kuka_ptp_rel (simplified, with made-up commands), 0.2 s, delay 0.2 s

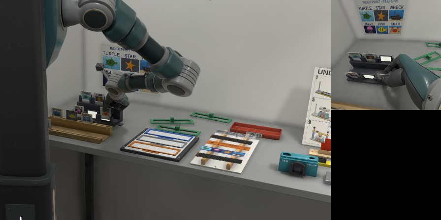R joints 29 46 -61 97 5 -43 115, 576 -139 69, 32 52 -79, 84 -54 -2, 0, tips 15 40 124, 17 52 125, 7 45 63, -10 43 56, -22 41 51. Torso joints 815. Base. Camera -1188 -323 651, 95 -2 -31, -1 -100 4

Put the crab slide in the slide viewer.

PTP_REL {A1 -0.39, A2 -0.29, A3 0.10, A4 -0.72, A5 -0.50, A6 0.60, A7 0.14}
